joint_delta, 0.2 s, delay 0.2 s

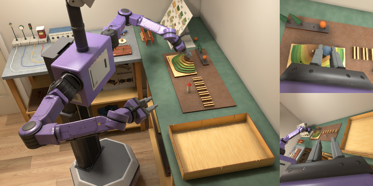R joints 129 81 64 109 141 59 -52, 504 -215 1215, 32 90 -30, 81 -42 -40, 30. L joints 91 103 79 116 39 63 35, 477 547 963, 55 28 -78, 45 -89 1, 25. Torso joints 770. Base. Camera 832 -1015 2053, -32 67 -67, 92 38 -6

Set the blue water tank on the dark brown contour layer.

L497497491497496490510475
